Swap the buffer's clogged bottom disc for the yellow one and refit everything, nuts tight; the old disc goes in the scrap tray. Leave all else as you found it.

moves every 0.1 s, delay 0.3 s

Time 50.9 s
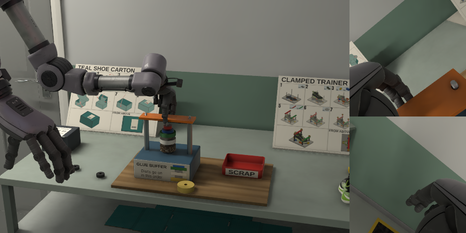C519 R437593449500600500597500475096t515488623i526605624m505606625r484606622l460602603e342585464 L493632641500600500475500403047t514485624i523423625m505423625r489460561l473462555e405594621

L453485502500504501500
L447494502500504500500
L443503502500504500500t502479496r500499499l500499499
L444509502500504501500
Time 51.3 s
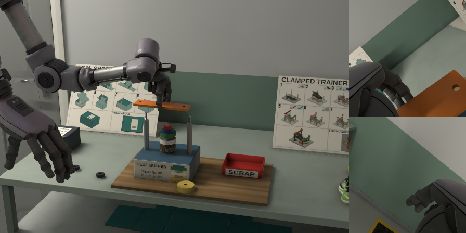C519 R437593449500600500597500475096t515488623i526605624m505606625r484606622l460602603e342585464 L484623641500600500472500404047t514485624i523424625m505423625r488459557l473461553e395598623

L446515502500504501500
L447521502500504500500
L449526502500504500500
L451531502500504500500
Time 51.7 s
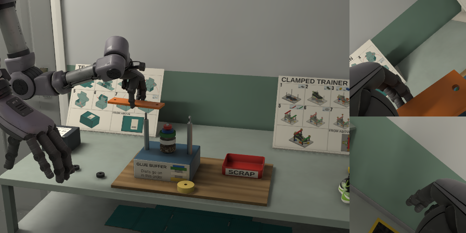C519 R437593449500600500597500475096t515488623i526605624m505606625r484606622l460602603e342585464 L461624642500600500466500406047t514485624i523424625m505423625r488458556l472460552e372602625

L455536502500504501500
L459540502500505501500
L464544502500505500500
L469548501500504500500
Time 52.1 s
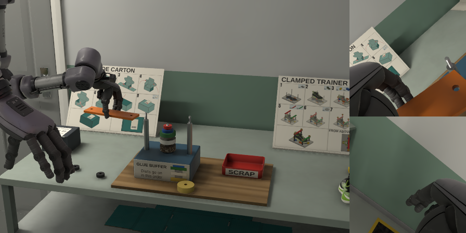C519 R437593449500600500597500475096t515488623i526605624m505606625r484606622l460602603e342585464 L440636642500600500460500408047t514485624i523424625m505423625r488458556l472460551e347600625

L477551500500504500500
L482552500500504500500t503479496m500511497r500499500l500499499
L487552501499504500500
L492548501499503500500
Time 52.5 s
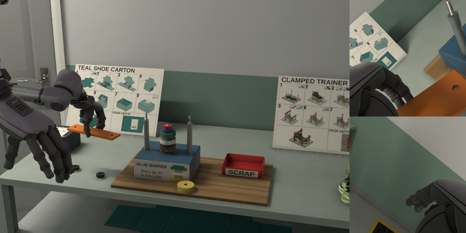C519 R437593449500600500597500475096t515488623i526605624m505606625r484606622l460602603e342585464 L426655643500600500454500411047t514485624i523424625m505423625r488458556l472460551e333596627

L496540501500503500500
L498532500
L500522500
L501515500
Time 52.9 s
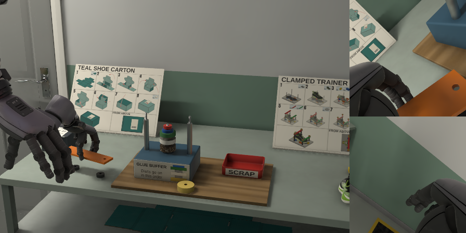C519 R437593449500600500597500475096t515488623i526605624m505606625r484606622l460602603e342585464 L421676643499600500450500413047t515485624i523424625m505423625r488457556l472459551e334596629

L500507500
hold
L500500500
hold
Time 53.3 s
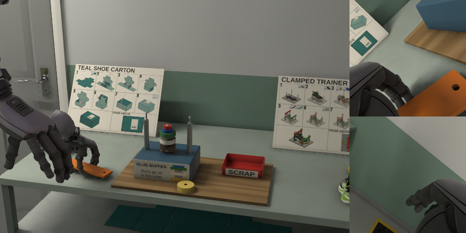C519 R437593449500600500597500475096t515488623i526605624m505606625r484606622l460602603e342585464 L421685643500600500449500414047t515485624i523424625m505424625r488457556l472459551e337597629

L500501500t501485498i499507499m500507498
Lt500496500i500502500m500502500
Lt500501500i500499500m500499500
hold
Li500499500m500499500
Lt500501500i500499500m500499500
Lt500503500i500497500m500496500
Lt500505500i501494500m500493500r500501503l500501503
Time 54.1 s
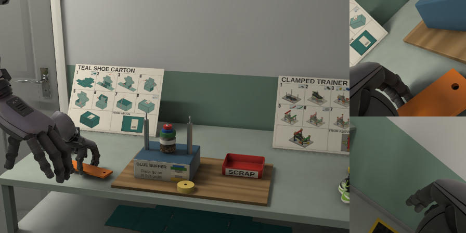C519 R437593449500600500597500475096t515488623i526605624m505606625r484606622l460602603e342585464 L421685643500600500449500414050t515488624i523422625m505422625r488457556l472459551e337597629

Lt500504500m500495500r500502506l500501504
Lt500501500m500497500r500503507l500501504
L500498500r500502506l500501505
L500489500r500501504
L500478500500503499500l500501504
